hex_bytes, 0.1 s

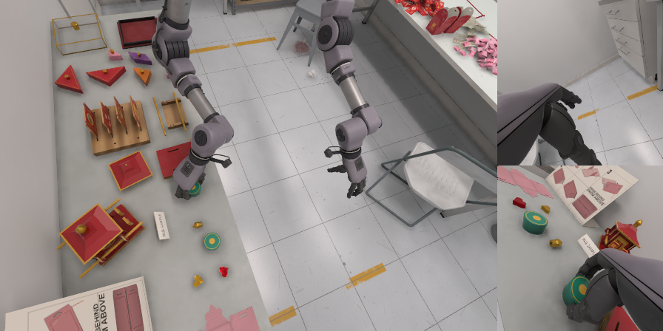R -111 747 255, 0 100 0, -64 0 -77, 46, tips 15 16 124, 23 76 125, 5 78 125, -11 40 61, -27 38 55. L 427 755 303, 0 100 0, -58 0 82, 96, tips 15 12 123, 26 -105 124, 5 -106 125, -16 -106 122, -40 -102 103. Base. Camera 1570, 9 90 42, 99 -10 0

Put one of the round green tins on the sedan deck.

77D7DA780800800800AD47FF7E180080081880180081980180080080080080D7EB800800800800800800000800800800800800800800800800800800800800800800800800800
